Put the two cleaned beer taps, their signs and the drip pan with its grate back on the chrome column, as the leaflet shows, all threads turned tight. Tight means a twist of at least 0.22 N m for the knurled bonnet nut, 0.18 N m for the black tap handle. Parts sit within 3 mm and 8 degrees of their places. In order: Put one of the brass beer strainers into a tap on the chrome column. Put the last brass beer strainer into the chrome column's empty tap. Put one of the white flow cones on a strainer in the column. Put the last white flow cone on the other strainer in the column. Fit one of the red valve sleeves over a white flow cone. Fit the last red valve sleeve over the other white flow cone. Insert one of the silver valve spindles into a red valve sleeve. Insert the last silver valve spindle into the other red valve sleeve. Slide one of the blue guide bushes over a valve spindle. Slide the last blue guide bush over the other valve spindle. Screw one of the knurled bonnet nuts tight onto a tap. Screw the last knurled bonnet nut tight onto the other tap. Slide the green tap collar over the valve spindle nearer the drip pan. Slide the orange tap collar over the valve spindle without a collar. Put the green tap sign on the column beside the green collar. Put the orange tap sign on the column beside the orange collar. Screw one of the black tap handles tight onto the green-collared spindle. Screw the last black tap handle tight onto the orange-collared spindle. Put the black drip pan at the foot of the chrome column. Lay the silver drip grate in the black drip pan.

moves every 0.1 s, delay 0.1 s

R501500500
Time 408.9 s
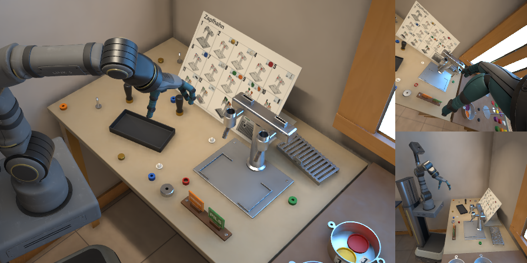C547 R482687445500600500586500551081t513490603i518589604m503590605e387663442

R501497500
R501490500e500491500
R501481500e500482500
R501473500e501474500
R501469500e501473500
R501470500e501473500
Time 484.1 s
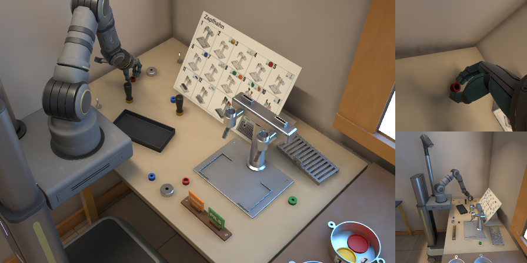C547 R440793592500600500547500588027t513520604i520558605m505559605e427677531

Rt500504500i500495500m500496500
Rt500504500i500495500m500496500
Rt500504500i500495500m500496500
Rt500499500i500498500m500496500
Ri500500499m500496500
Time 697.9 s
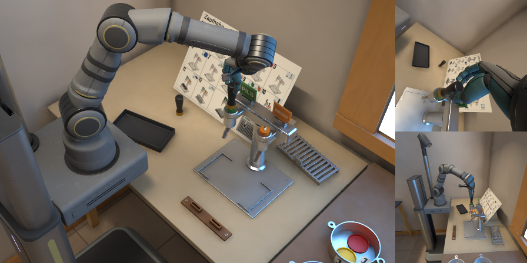C547 R521710489500600500468500595027t513519604i520558605m506559605e455653472

Rt500504500i500495500m500495500
Rt499500500i500499500m500499500
Rt500510497i499495498m500496498
Rt502521493i498490496m499491495
Rt503529489i498486495m499487494
hold
R501500501500504500500i498486495m500487494
R501500501500513500500t503527489
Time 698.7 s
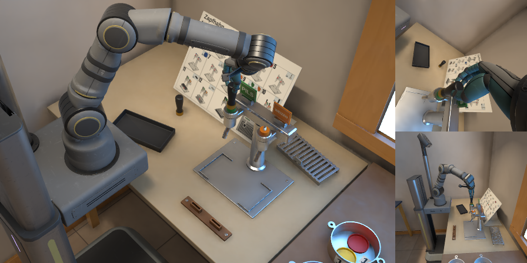C547 R521710489500600500469500595019t513523604i520553605m505555605e455653472

R501500501500522500500
R500500501500527500500
R501500501500529500500
R501500501500529500500
R501500501500529500500
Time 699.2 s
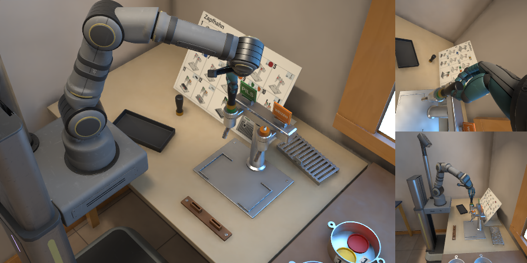C547 R521711489500600500505500600019t513523604i520553605m506555605e446650469

R501500501500529500500
R501500501500529500500
R501500501500529500500
R501500501500529500500
R501500501500528500500
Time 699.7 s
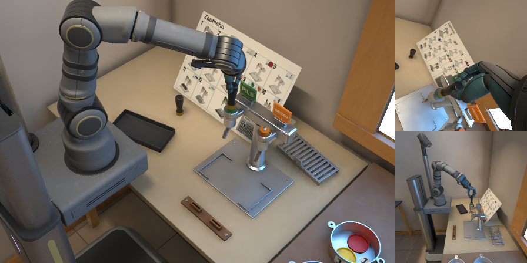C547 R521711489500600500547500588019t513523604i520553605m506555605e435647465

R501500501500528500500
R502500501500528500500
R502500501500529500500
R502499501500529500500
R502499501500529500500
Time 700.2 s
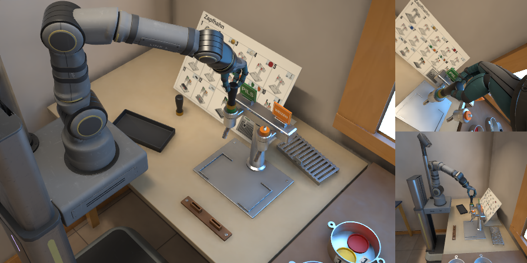C547 R521711489500600500579500561019t513523604i520553605m506555605e427646461

R502500501500529500500
R502500500500529500500
R502500500500529500500
R502499500500529500500
R502499500500529500500
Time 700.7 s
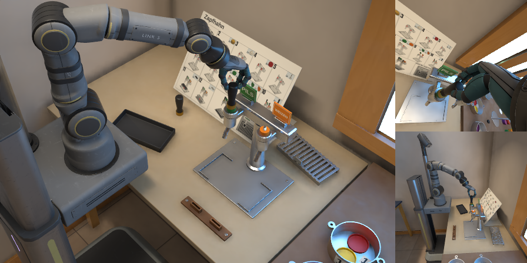C547 R522711489500600499597500523019t513523604i520553605m506555605e423646462

R502499500500530500500
R502500500500530499500
R502500500501530499500t505528489m499486495
R502499500501529499500
R502499500501529500500
